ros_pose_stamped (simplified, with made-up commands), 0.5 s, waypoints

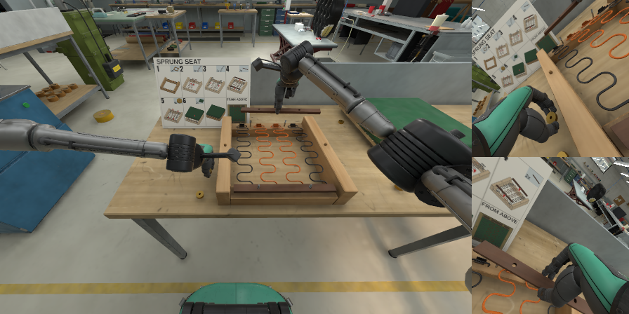R 727 -167 149, -1 -1 -100, 98 -21 -1, 20, tips 16 12 124, 23 46 124, 6 46 124, -10 43 57, -22 42 52. L 477 90 56, 3 0 -100, -100 0 -3, 17, tips 15 -30 124, 23 -62 125, 6 -63 125, -10 -43 56, -22 -42 51. Base. Head 0 38. Camera 154 0 466, 68 0 -73, 0 -100 0
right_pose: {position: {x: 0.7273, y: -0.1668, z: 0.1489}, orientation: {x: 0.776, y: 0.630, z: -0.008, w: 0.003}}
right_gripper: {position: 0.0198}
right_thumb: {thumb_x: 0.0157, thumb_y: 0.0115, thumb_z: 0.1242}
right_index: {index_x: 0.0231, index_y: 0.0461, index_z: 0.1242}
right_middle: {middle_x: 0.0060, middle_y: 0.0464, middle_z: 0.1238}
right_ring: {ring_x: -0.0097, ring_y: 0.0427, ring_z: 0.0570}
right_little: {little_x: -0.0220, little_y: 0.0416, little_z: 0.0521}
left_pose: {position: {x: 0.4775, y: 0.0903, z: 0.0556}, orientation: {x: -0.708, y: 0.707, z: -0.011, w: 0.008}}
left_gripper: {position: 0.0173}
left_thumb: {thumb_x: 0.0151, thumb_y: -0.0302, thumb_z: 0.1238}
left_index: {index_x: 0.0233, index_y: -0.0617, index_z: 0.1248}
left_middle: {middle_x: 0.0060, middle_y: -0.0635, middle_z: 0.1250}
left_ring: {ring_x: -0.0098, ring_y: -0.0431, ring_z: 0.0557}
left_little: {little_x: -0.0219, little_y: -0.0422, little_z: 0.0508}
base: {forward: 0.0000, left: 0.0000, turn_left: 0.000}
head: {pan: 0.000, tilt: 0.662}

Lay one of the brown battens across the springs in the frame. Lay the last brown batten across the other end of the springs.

right_pose: {position: {x: 0.7465, y: -0.1370, z: 0.1058}, orientation: {x: 0.707, y: 0.708, z: -0.006, w: 0.003}}
right_gripper: {position: 0.0048}
right_thumb: {thumb_x: 0.0168, thumb_y: 0.0245, thumb_z: 0.1232}
right_index: {index_x: 0.0221, index_y: 0.0431, index_z: 0.1232}
right_middle: {middle_x: 0.0057, middle_y: 0.0421, middle_z: 0.1212}
right_ring: {ring_x: -0.0107, ring_y: 0.0427, ring_z: 0.0560}
right_little: {little_x: -0.0210, little_y: 0.0416, little_z: 0.0513}
left_pose: {position: {x: 0.4775, y: 0.0903, z: 0.0557}, orientation: {x: -0.708, y: 0.707, z: -0.011, w: 0.008}}
left_gripper: {position: 0.0020}
left_thumb: {thumb_x: 0.0156, thumb_y: -0.0428, thumb_z: 0.1208}
left_index: {index_x: 0.0226, index_y: -0.0578, index_z: 0.1238}
left_middle: {middle_x: 0.0059, middle_y: -0.0554, middle_z: 0.1215}
left_ring: {ring_x: -0.0099, ring_y: -0.0433, ring_z: 0.0555}
left_little: {little_x: -0.0215, little_y: -0.0422, little_z: 0.0509}
base: {forward: 0.0000, left: 0.0002, turn_left: 0.000}
